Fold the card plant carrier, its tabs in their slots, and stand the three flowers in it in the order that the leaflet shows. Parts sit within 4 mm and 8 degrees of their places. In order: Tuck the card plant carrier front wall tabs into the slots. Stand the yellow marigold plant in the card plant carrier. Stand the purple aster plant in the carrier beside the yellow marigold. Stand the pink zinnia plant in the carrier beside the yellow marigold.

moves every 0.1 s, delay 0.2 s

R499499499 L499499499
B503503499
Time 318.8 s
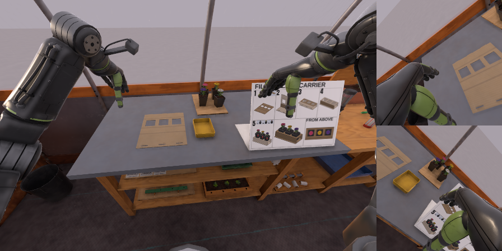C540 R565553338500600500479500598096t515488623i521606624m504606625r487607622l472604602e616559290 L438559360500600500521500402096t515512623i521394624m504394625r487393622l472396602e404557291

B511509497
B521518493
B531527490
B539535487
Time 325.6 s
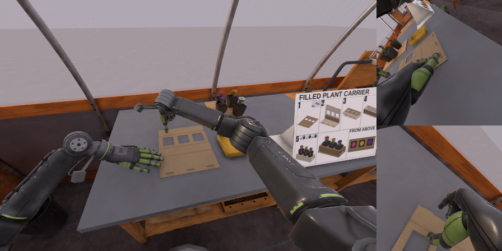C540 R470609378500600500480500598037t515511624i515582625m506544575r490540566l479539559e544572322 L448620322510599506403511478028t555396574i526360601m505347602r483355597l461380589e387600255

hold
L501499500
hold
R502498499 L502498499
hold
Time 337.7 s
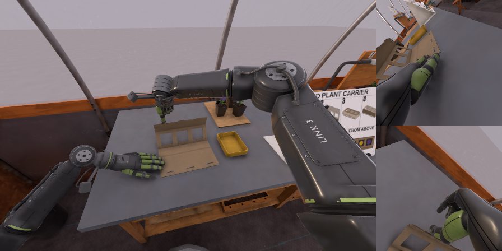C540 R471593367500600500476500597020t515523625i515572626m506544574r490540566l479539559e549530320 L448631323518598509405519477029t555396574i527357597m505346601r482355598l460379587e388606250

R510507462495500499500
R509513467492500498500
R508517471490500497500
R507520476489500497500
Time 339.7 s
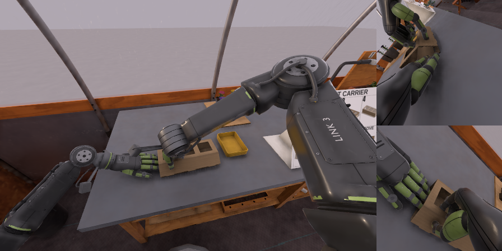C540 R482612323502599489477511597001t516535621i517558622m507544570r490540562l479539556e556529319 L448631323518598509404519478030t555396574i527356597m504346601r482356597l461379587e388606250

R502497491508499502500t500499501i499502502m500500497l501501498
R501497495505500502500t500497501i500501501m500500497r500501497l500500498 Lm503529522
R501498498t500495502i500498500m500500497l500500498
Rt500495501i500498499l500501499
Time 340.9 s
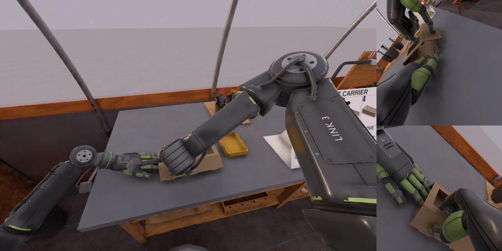C540 R483611320500600500477500597015t516527624i515570625m507544570r490541563l478539556e554528319 L449631323518598509404519478029t555396574i527357597m504346601r482356597l461379587e388606250

Rt505537482i507462481m500500497r500500497
Rt504533484i507466483m500500497l501501498
Ri504477489m500500497r500500497l500501498 Lm503527522
Rm500500497l500500498
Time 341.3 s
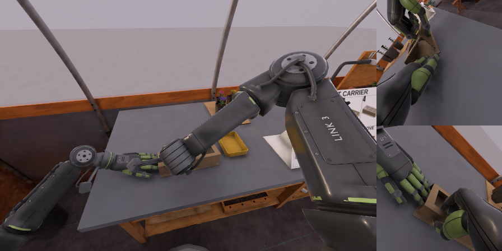C540 R483611320500600500477500597000t517541620i517553620m507544567r490541560l479540554e554528319 L448631323518598509404519478029t555396574i527357597m504346601r482356597l461379587e388606250

Ri505477488m500500497r500501497l500500498 Li499505505
Rt504529484i505473486m500501498l500501498
hold
Rm500501499r499501499
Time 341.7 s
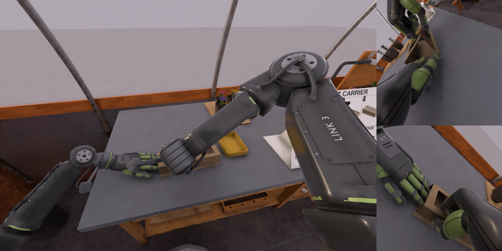C540 R483611320500600500477500597000t516542621i517553621m507544564r490542557l479541552e554528319 L448631323518598509404519478030t555396574i527356597m504346601r482356597l461378587e388606250

hold
Rt505530483
R500500501498500499500
R499504505492500498500
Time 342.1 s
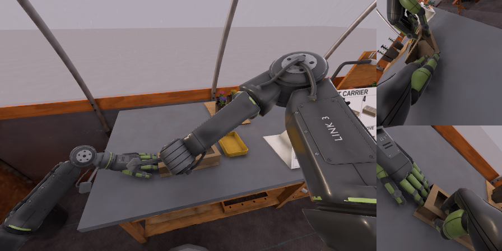C540 R483611320500600500477500597000t516541621i517553622m507545563r490542556l478542551e554528319 L448631323518598509404519478030t555396574i527356597m504346601r482356597l461378587e388606250

R498507508489499497500
R499506506 Li500505506
R500504502498500500500t505531481r500501499
R500502501
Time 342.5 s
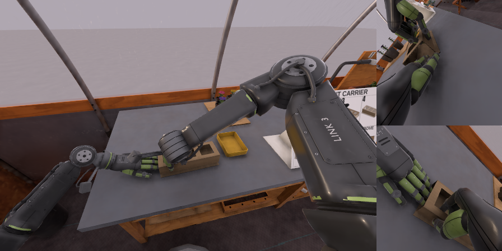C540 R482613322503599488476512596000t517541621i517552622m507545563r490542556l478542551e555530319 L448631323518598509404519478030t555396574i527356597m504346601r482356597l461378587e388606250

R500502502
R499502503 Li500505505
R499503503 Li500504505
R499503503 Li500505505
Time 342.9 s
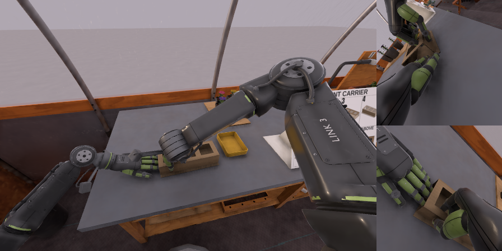C540 R482614322503599488477513596000t516541621i517552622m507545563r490543556l478542551e555531320 L448631323518598509404519477030t555396574i527356597m504346601r482356597l461378587e388606250

R499502504
R499502504 Li500507507
R500501503 Li500505505l499498497
R500500500
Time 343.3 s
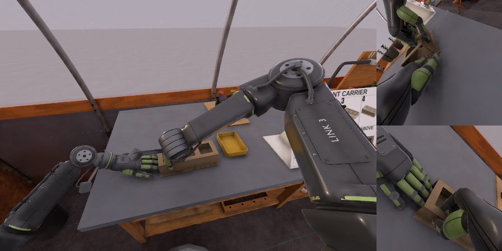C540 R482614324503599487477513596000t516540621i517551622m507545563r490543556l478542551e555531320 L448631323518598509405519477030t555396574i527357597m504346601r482356597l461378587e388606251

R501501498
hold
hold
R500498499
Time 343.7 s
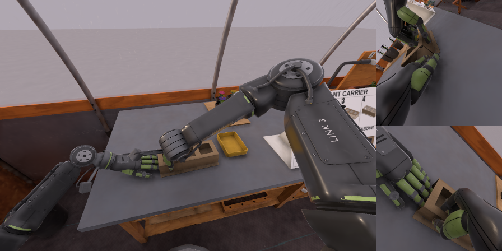C540 R482614323503599488477513596000t517541621i517552622m507545563r490543556l478542551e555531320 L448631323518598509404519478030t555396574i527356597m505346601r482356597l460379587e388606250

R501495498501500500500
R502493495506500501500
R502493492510500502500
R502495493508500502500 Lm501528523
hold
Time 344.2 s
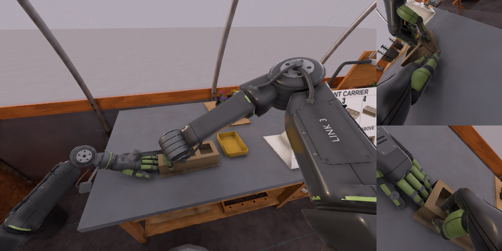C540 R482613322502600493477508597000t517541621i517552622m507545563r490543556l478542551e554530319 L449631323518598509404519478030t555396574i527356596m505346601r482356597l460379587e388606250

hold
Li499506506
R500500500
R500505500 Lm502529523
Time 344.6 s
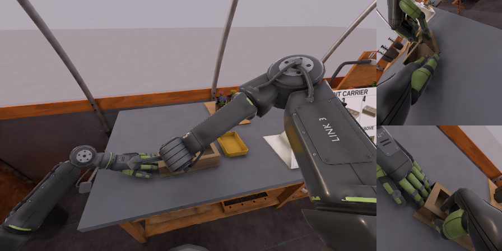C540 R483613321501600497477503597000t517541621i517552622m507545563r490543556l478542551e554529319 L449631323518598509404519478030t555396574i527357597m505346601r482356597l460379587e388606250

R501509500 Li499506506
R501508500
R501507499 Li499506507
R500505500
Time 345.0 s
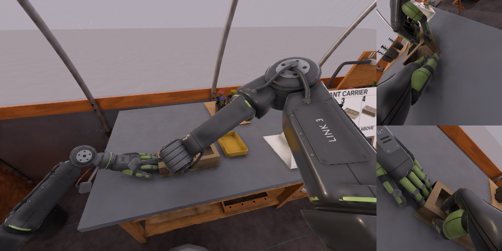C540 R482614321500600498477502597000t517541621i517552622m507545563r490543556l478542551e553531320 L448631323518598509404519478029t555396574i526357597m504346601r482356597l460379587e388606251

R500504502
R500503503 Li500505506m502529523
R500503503t506532482i505476486
R500502504 Li500505505
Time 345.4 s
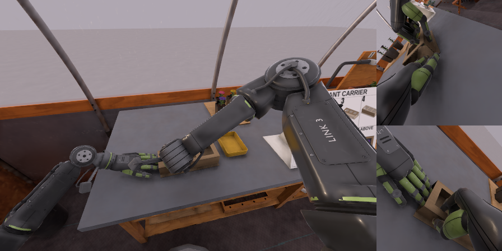C540 R482614322501600497477503597000t517541621i517552622m507545563r490543556l478542551e553531320 L448631323518598509404519478029t555396574i526357597m504346601r482356597l460379587e388606251

R499502505
R499502505 Li501505505m503529522
R499501504
R500501502
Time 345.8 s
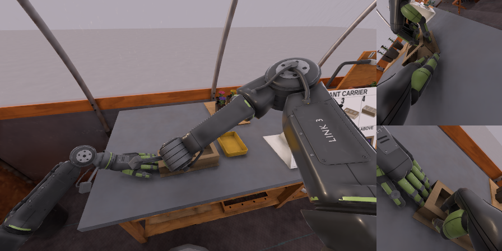C540 R482615323501600497477503597000t517540622i517551622m507545563r490543556l478542551e553531320 L448631323518598509404519478029t555396574i526357597m504346602r482356597l460379587e388606251

R500501500
hold
hold
hold
R500500501500500500500 Li500504504
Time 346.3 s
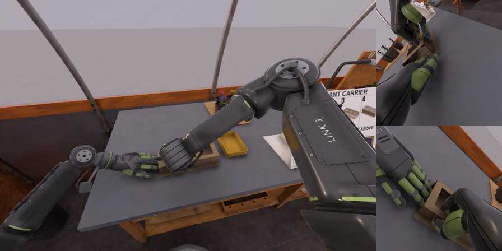C540 R482615322501600497477503597000t517541621i517552622m507545563r490543556l478542551e553531320 L448631323518598509404519478029t555396574i527357597m504347602r482356597l460379587e388606251

hold
hold
hold
R500500501500500500500
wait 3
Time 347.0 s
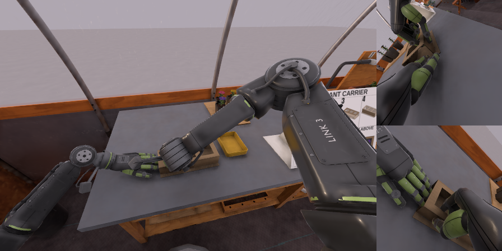C540 R482615322501600496477504597000t517541621i517552622m507545563r490543556l478542551e553531320 L448631323518598509404519478029t555396574i527357597m504346602r482356597l460379587e388606251

Rt504524488i503483492 L500508496496498510500m503528522
Rt501507497i501495498 L502501496495496510500
Rt500499500i500501500 L503496497496497509500m502527521
Rt500497500i499503500 L502493499
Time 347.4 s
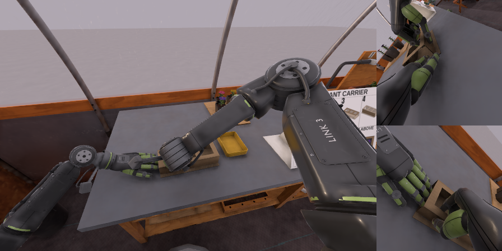C540 R482614322501600496477504597000t517540622i517552622m507545563r490543556l478542551e554531320 L449629323516598509405518475026t555396574i527360600m505349605r482356597l460379587e388606251

Rt500494500i499506500m500500501r500500501 L501492499i500497497m501524517
Rt499481501i498520502m500501504r500499502l500500503 L499492498i500496496
Rt498481502i498518503m500498507r500498506l500499504 L497493497m500516511r500499500
Rt499487502m500499504r500499504l501498506 L496494497m500512508
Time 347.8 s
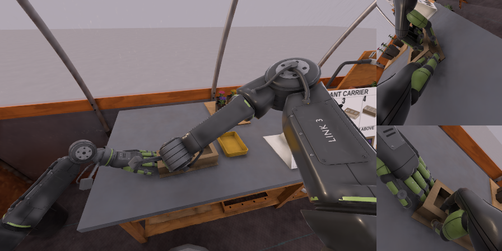C540 R482615322501600497477504597005t517532622i516560623m507545564r490543557l478542552e553531319 L450625322512599507405513473022t555396574i527358599m506360615r482358600l460378587e388604253

Rm500499507r500498506l500499503 Li500499499m499510506
Ri500502501m500500503r500499505 L499498499m498505503l500499498
Ri500501500m500500503r500499503l500500502 Lm498503502r501498497
Rt499501500i500501500m499500504r500500502 Lm498501500
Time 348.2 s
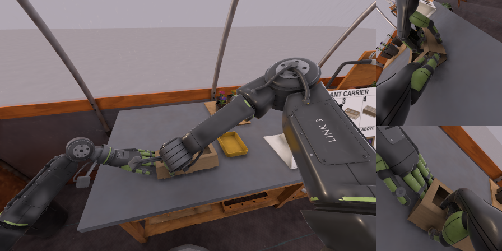C540 R482615322501600497477503597025t515519624i515573625m507544571r490540564l478540557e554531319 L449624322510599506404511473021t555396574i527357597m506363617r482357600l460379587e387603253

Lm498500500r501497497l500497497
Rm499500505 Lm498498498r501496495
R501499498m500501503l501499501 Li500500499m498497498
R502499498501500501500 Lm498496497r501501500
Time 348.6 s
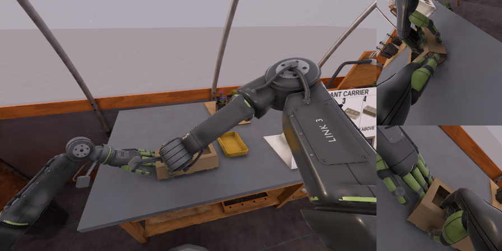C540 R482615322501600497477503597025t515519624i515575625m506543575r490540566l478540558e554531319 L448624322509599506404511473022t555396574i527357597m505361615r482354597l460378587e387602253

Lm500491492l500498498
R501500499 Li500499500m501491492r499499498
Rm500501500 Li500499499m501491491r499501500l499498498
Rm500500499 Lr499497496l500501500
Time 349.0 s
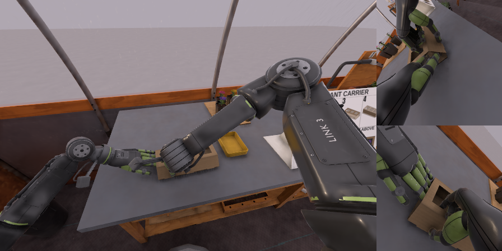C540 R483614322500600498477502597025t515519624i515575625m506544576r490540566l479539559e554531319 L448624322509599506404510473026t555396574i527357597m504352608r483358601l460376584e387602253

Li500499498m500496496l500500499
Li500499498
Rm500500499 Lm500498497l500499498
Li500498497m500498497
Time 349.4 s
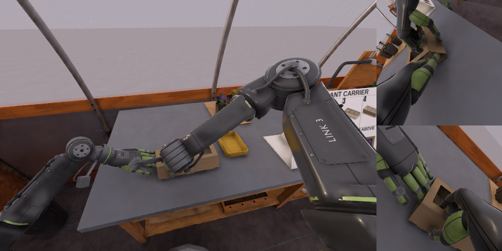C540 R482615322500600498477502597025t515519624i515575625m506544575r490540566l479539559e554531319 L449624322509599506404510473029t555396574i527358599m504346602r483358601l460378586e387602253

hold
Li500497497m500498498r500501500
L499508497r500497496
L496518494i500497497m500498498
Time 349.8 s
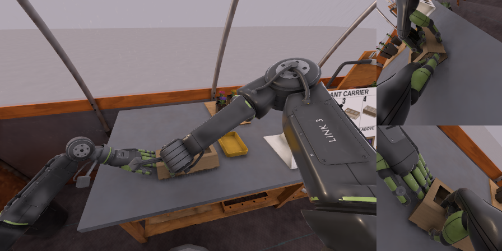C540 R482615322500600497477503597025t515519624i515574625m506544574r490540566l479539559e554531319 L449624322509599506404510473028t555396574i526358600m504347603r483358602l461379588e387602253

L495523494i500498497m500499498
L497523496
R498497495 L499520497499501501500i500501500m500503503r500503503
R496495490501500500500 Li501502502r500500499
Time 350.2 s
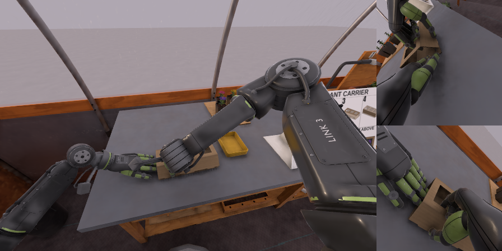C540 R482615322500600498477502597025t515519624i515574625m506544574r490540566l479539559e554531320 L447630321512599508405514473032t555396574i526354595m504343597r482354597l461379588e386605249

R497491488m500499500 Lm501504505r501504503
R500490488502500500500 Lm502505505r501501500
R501492492 Lr501504503
R501496496 Li502503503m502506506r500501500
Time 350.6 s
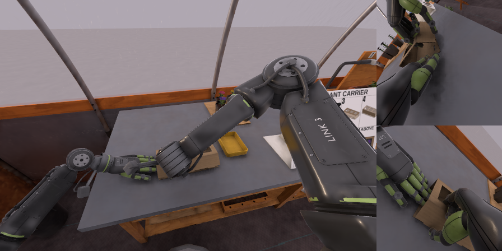C540 R481612318500600499477501597025t515519624i515576625m506543574r490540566l479539559e551529319 L447631321516598510405518474032t555396574i526354594m504343597r482354597l461379588e387606247

Ri500498500 Li502503503m502506506r501504503
Rm500501500 Li502503503m502507506r500502499
Rt500503500i500499500 Li502503502r500504502
Rt500505500 Li502503502m501505505r500502499
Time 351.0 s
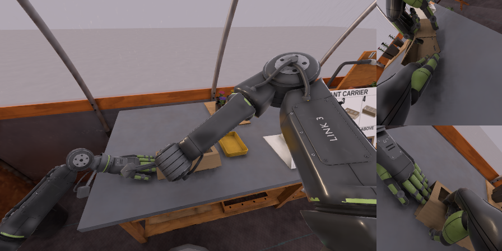C540 R481611317500600500477500597025t515519624i515576625m506543574r490540566l479539559e550528319 L447631321516598510405518474032t555396574i526354594m504343597r482354596l461379588e386606247

Li502502501m502506505r500503501
Ri501494499 Li502503501m502507507r500502501
Rt502518495i503477495m500500498r500500498l500500498 Li503502501m502508509r500501501
Rt504533488i506463487m500500497r500500497 Li503502501m501509511
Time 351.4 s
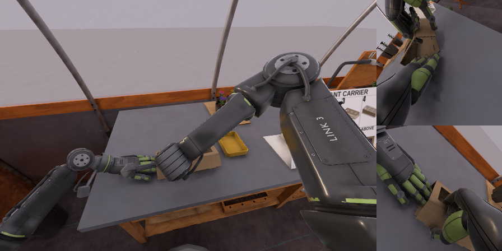C540 R481611316500600500477500597022t515523624i515576625m506544574r490540566l479539559e551528319 L447632321515598509405517474034t555396574i527352591m504342594r482353592l461379588e387606247

Rt505537484i506463484m500500497l501500497 Li502506505m501510512r500502503
R501499499t503530486i505473487m500500497r500500497 Li502508508m501512514r500503504
Rt502525488i504479491m500500497r500500497l501501498 Li501506507r500503505
Rt502525487i504478490l500500498 Li501506508m500512515r500503506
